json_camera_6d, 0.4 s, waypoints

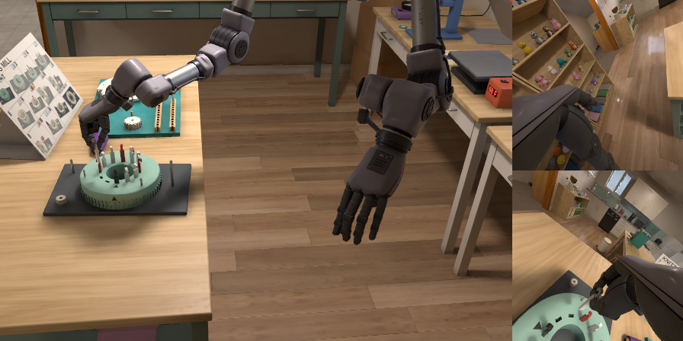R -436 -73 1502, -9 85 52, -99 -1 -16, 0, tips 15 40 124, 21 54 125, 5 45 62, -12 43 56, -28 40 51. L 188 84 1014, -3 84 55, 62 -42 67, 96, tips 15 12 123, 26 -105 124, 5 -106 125, -16 -106 122, -40 -102 103. Base. Camera 947, 3 -84 -55
{"right": {"position": [-0.436, -0.073, 1.502], "rotation": [0.133, 0.525, -0.840, -0.987, -0.006, -0.160], "gripper": 0.000, "thumb": [0.015, 0.040, 0.124], "index": [0.021, 0.054, 0.125], "middle": [0.005, 0.045, 0.062], "ring": [-0.012, 0.043, 0.056], "little": [-0.028, 0.040, 0.051]}, "left": {"position": [0.188, 0.084, 1.014], "rotation": [-0.784, -0.357, 0.507, 0.620, -0.415, 0.666], "gripper": 0.096, "thumb": [0.015, 0.012, 0.123], "index": [0.026, -0.105, 0.124], "middle": [0.005, -0.106, 0.125], "ring": [-0.016, -0.106, 0.122], "little": [-0.040, -0.102, 0.103]}, "base": [0.000, 0.000, 0.000]}

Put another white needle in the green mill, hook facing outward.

{"right": {"position": [-0.437, -0.038, 1.524], "rotation": [0.135, 0.528, -0.838, -0.986, -0.010, -0.166], "gripper": 0.001, "thumb": [0.017, 0.049, 0.121], "index": [0.020, 0.044, 0.121], "middle": [0.005, 0.045, 0.063], "ring": [-0.012, 0.043, 0.056], "little": [-0.027, 0.040, 0.051]}, "left": {"position": [0.188, 0.084, 1.014], "rotation": [-0.784, -0.358, 0.507, 0.620, -0.416, 0.666], "gripper": 0.096, "thumb": [0.015, 0.012, 0.123], "index": [0.026, -0.105, 0.124], "middle": [0.005, -0.106, 0.125], "ring": [-0.016, -0.106, 0.122], "little": [-0.040, -0.102, 0.103]}, "base": [0.000, 0.000, 0.000]}
